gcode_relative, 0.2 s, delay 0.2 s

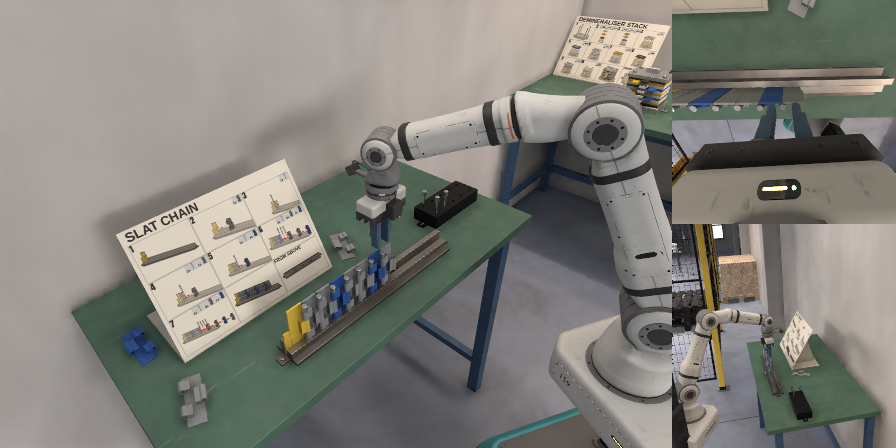R 473 -348 155, 1 -1 -100, -87 -49 -1, 23. Base. Camera 766 409 782, -20 -79 -58, -96 29 -6

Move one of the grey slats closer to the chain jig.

G91 G1 X9.1 Y-46.2 Z-12.2 A-1.6 B-1.8 C14.0 S47.7
